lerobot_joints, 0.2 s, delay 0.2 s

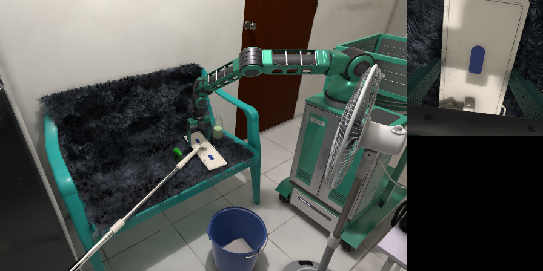R joints 32 84 -42 64 -48 24 -92, 730 -592 444, 0 0 -100, -98 19 0, 110. Camera 1495 494 1331, -50 -68 -53, -81 59 0
{"j1.pos": 32.3, "j2.pos": 84.3, "j3.pos": -42.4, "j4.pos": 63.9, "j5.pos": -47.7, "j6.pos": 23.6, "j7.pos": -92.1, "grip.pos": 86}

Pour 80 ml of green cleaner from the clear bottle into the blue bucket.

{"j1.pos": 32.8, "j2.pos": 85.8, "j3.pos": -46.5, "j4.pos": 62.4, "j5.pos": -51.7, "j6.pos": 21.8, "j7.pos": -105.0, "grip.pos": 70}
